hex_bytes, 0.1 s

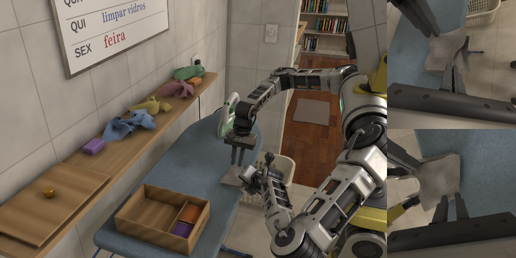R 151 721 992, -11 98 -14, -92 -5 38, 16. L 176 741 889, -20 68 70, 77 55 -32, 2. Base. Camera 1653, -1 50 87, 100 2 0

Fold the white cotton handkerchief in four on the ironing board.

7FD7FD847800800800DA4800800800800800800F7F800800800
